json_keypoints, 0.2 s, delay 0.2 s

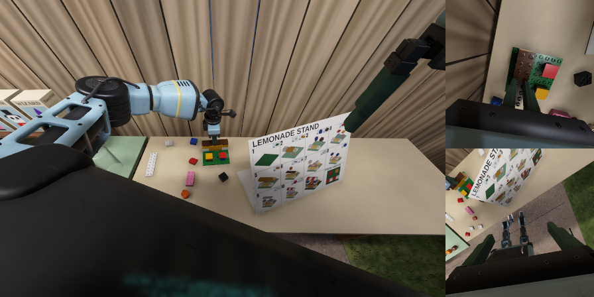R 334 -143 1252, 0 0 -100, 0 -100 0, 110. L 568 222 850, 0 0 -100, -91 -42 0, 14. Base. Head 20 52. Camera 141 25 1379, 58 21 -79, 34 -94 0
{"right": {"points": [333.6, -142.7, 1372.4, 333.6, -77.7, 1252.4, 333.6, -207.7, 1252.4]}, "left": {"points": [568.0, 222.4, 969.7, 552.7, 215.0, 849.7, 583.4, 229.3, 849.7]}, "base": [0.0, 0.0, 0.000], "head": [0.351, 0.906]}

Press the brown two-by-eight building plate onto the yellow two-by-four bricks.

{"right": {"points": [337.4, -142.0, 1372.3, 337.2, -77.0, 1252.3, 337.1, -207.0, 1252.3]}, "left": {"points": [568.6, 222.5, 946.9, 552.8, 215.0, 827.0, 583.5, 229.3, 826.8]}, "base": [0.2, 0.0, -0.001]}
